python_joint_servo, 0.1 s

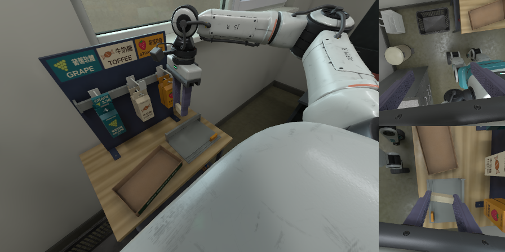R joints 112 64 -105 104 -76 87 -39, 444 -309 285, 2 11 -99, 98 -21 0, 48. L joints 8 147 35 90 -24 115 -148, 257 270 626, 0 0 -100, 0 -100 0, 128. Torso joints 390. Base. Head -44 47. Camera 128 -55 619, 50 -47 -73, -69 -72 0
right.servo_j([1.948, 1.122, -1.827, 1.823, -1.322, 1.525, -0.673])
right.gripper.move(0.048)
left.servo_j([0.143, 2.561, 0.606, 1.570, -0.416, 2.012, -2.586])
left.gripper.move(0.128)
torso.move(0.390)
base.move(0.000, 0.000, 0.000)
head.move(-0.760, 0.816)

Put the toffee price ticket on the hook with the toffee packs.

right.servo_j([2.015, 1.049, -1.806, 1.808, -1.304, 1.547, -0.174])
right.gripper.move(0.046)
left.servo_j([0.143, 2.560, 0.606, 1.570, -0.416, 2.011, -2.587])
